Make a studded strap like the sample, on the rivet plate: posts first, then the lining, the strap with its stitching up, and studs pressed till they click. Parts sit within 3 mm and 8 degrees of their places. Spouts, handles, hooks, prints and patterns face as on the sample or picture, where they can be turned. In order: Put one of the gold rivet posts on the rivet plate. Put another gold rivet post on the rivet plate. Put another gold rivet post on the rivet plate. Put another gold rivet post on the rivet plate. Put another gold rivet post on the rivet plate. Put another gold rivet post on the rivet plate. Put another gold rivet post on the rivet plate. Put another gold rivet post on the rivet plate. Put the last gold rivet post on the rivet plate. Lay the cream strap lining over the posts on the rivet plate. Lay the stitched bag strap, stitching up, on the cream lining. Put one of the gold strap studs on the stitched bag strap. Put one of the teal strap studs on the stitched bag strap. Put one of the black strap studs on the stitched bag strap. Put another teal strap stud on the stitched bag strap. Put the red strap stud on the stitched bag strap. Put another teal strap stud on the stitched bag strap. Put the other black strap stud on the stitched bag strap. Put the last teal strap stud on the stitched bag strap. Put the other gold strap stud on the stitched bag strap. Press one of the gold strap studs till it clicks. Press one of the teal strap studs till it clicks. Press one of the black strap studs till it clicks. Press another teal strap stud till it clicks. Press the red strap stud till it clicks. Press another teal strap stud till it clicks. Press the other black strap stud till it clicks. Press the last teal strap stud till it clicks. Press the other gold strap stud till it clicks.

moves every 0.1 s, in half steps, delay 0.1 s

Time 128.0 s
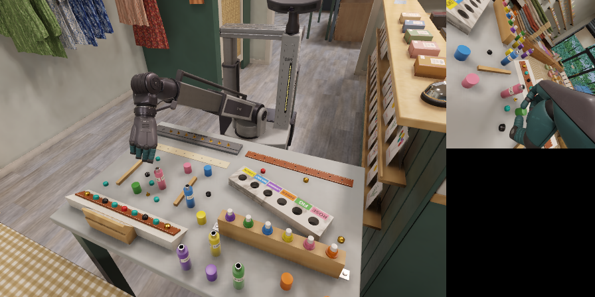C538 R436625395475597496526503403002t518533604i518563605m507536587r491531578l482532570e451589440

R494526424498476496500
R495542449500484497500
R499550477499494499500
R500544494
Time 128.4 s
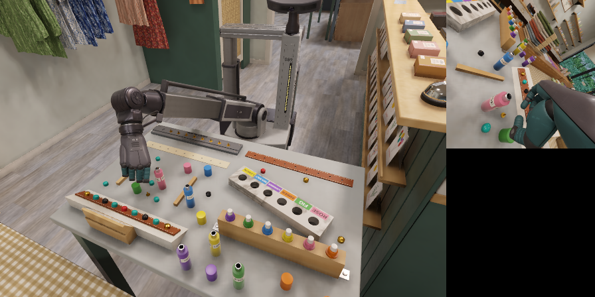C538 R435630379480597491543501410002t518533604i518563605m507536587r491531578l482532570e443592424

R500530500
R499518501
hold
hold
